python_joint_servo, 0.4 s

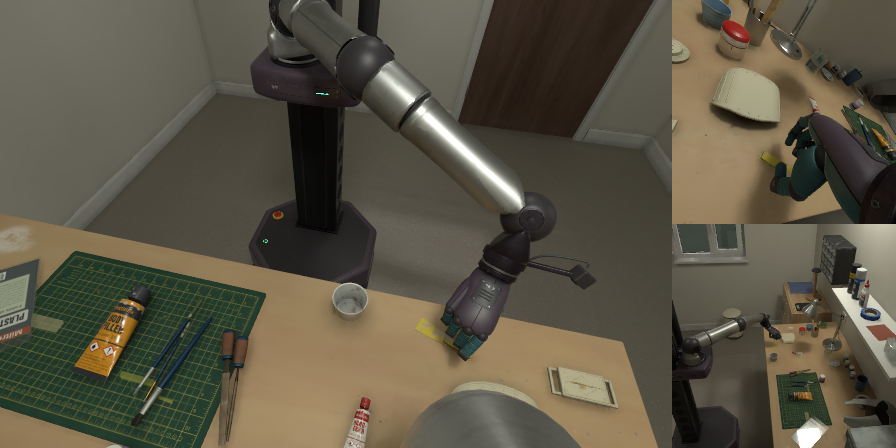R joints -37 89 46 31 90 -70 -81, 610 470 44, 0 0 -100, 92 -40 0, 16, tips 17 25 107, 17 69 108, 6 44 74, -10 40 66, -21 39 60. Torso joints 706. Camera 928 297 632, -66 -14 -73, -23 97 1
arm.servo_j([-0.652, 1.560, 0.806, 0.546, 1.570, -1.226, -1.417])
arm.gripper.move(0.016)
arm.move_thumb(0.017, 0.025, 0.107)
arm.move_index(0.017, 0.069, 0.108)
arm.move_middle(0.006, 0.044, 0.074)
arm.move_ring(-0.010, 0.040, 0.066)
arm.move_little(-0.021, 0.039, 0.060)
torso.move(0.706)

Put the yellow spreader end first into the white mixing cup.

arm.servo_j([-0.662, 1.581, 0.805, 0.516, 1.571, -1.225, -1.419])
arm.gripper.move(0.017)
arm.move_thumb(0.018, 0.025, 0.106)
arm.move_middle(0.006, 0.044, 0.075)
arm.move_ring(-0.010, 0.041, 0.066)
